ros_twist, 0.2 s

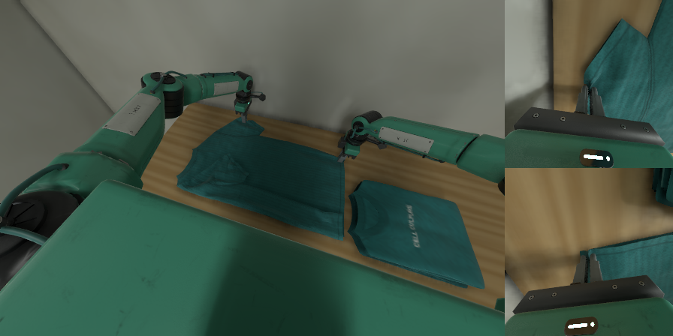R 673 -217 14, -1 -1 -100, -100 0 1, 6. L 778 283 15, 0 0 -100, -100 0 0, 5. Base. Head 18 57. Camera 122 22 633, 51 17 -84, 31 -95 0

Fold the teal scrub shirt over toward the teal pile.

right_twist: {linear: {x: -0.006, y: 0.001, z: 0.000}, angular: {x: 0.00, y: 0.00, z: 0.00}}
right_gripper: {position: 0.007}
left_twist: {linear: {x: -0.004, y: 0.005, z: -0.001}, angular: {x: 0.00, y: 0.00, z: 0.00}}
left_gripper: {position: 0.007}
cmd_vel: {linear: {x: 0.000, y: 0.000}, angular: {z: 0.00}}
head: {pan: 0.00, tilt: 0.00}
